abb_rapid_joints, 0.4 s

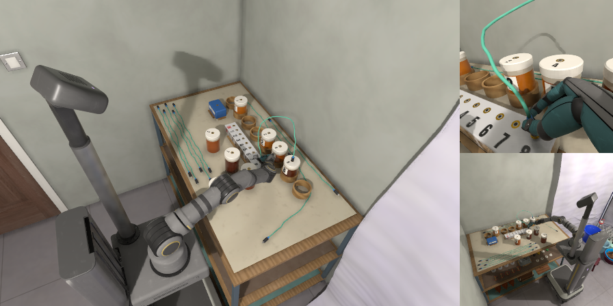R joints -11 72 11 55 82 29 -48, 643 326 84, -13 78 -61, 99 17 1, 0, tips 13 30 104, 14 46 105, 5 37 56. Torso joints 566. Base. Camera 58 -501 1187, 30 61 -73, 90 -43 0
MoveAbsJ [-11.2,72.5,11.0,54.7,81.7,29.3,-48.4], vmax, fine, tool0;
g_MoveTo 0.0;
Set_thumb [13.1,29.8,104.2];
Set_index [14.1,46.1,104.8];
Set_middle [5.4,37.1,55.8];
Set_torso [566.5];
Set_base [0.0,0.0,0.0];

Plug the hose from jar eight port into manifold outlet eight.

MoveAbsJ [-11.2,73.5,11.0,53.9,81.7,29.4,-48.6], vmax, fine, tool0;
g_MoveTo 0.3;
Set_thumb [14.1,40.9,100.2];
Set_index [16.0,35.3,100.2];
Set_middle [5.4,38.1,52.9];
Set_base [0.1,0.0,0.0];
